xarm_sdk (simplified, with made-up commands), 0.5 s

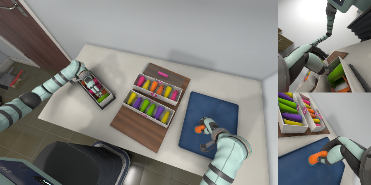R 531 -493 117, 0 0 -100, 91 41 0, 17, tips 13 25 104, 18 54 106, 4 54 105. L 475 81 93, -23 -58 -78, 23 75 -63, 33, tips 13 -17 104, 17 -62 105, 3 -62 105. Base. Camera 317 -292 760, 36 22 -91, 43 -90 -5
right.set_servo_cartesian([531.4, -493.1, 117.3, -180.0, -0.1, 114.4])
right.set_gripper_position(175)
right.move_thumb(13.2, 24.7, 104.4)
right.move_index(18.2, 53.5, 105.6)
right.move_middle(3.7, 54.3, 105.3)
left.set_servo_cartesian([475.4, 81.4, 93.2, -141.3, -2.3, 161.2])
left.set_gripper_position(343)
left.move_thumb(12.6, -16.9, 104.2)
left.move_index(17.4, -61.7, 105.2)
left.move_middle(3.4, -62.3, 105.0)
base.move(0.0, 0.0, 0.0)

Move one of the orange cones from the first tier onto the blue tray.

right.set_servo_cartesian([531.2, -491.5, 90.2, -181.5, -1.6, 114.5])
right.set_gripper_position(21)
right.move_thumb(14.0, 37.1, 100.8)
right.move_index(16.9, 45.9, 103.6)
right.move_middle(3.6, 50.0, 103.9)
left.set_servo_cartesian([478.9, 89.6, 64.2, -141.3, -2.3, 161.3])
left.set_gripper_position(345)
left.move_thumb(12.8, -16.9, 104.0)
left.move_index(17.5, -61.7, 104.9)
base.move(0.1, -0.1, 0.0)
